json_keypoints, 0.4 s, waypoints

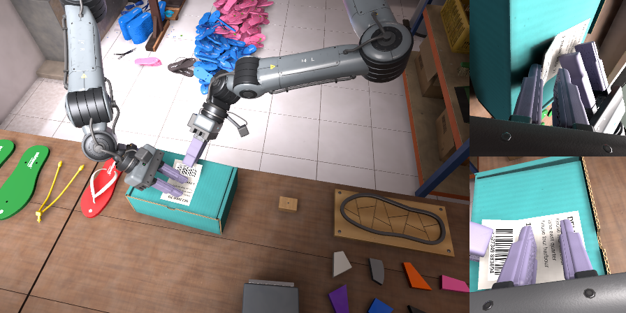R 626 39 116, -9 76 -64, 100 9 -4, 28. L 552 40 124, 76 -22 -62, 64 3 77, 16. Base. Camera 940 298 804, -53 -19 -83, -33 94 0
{"right": {"points": [637.4, -52.3, 192.7, 602.3, 37.1, 116.8, 650.3, 41.5, 115.1]}, "left": {"points": [461.6, 66.1, 197.9, 563.9, 40.6, 138.0, 540.8, 39.3, 110.0]}, "base": [0.0, 0.0, 0.000]}

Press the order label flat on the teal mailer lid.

{"right": {"points": [636.1, -52.2, 191.4, 600.4, 36.3, 114.8, 648.4, 41.0, 113.1]}, "left": {"points": [442.8, 90.1, 219.0, 544.8, 65.7, 157.8, 521.4, 64.3, 130.2]}, "base": [-0.1, 0.3, 0.000]}
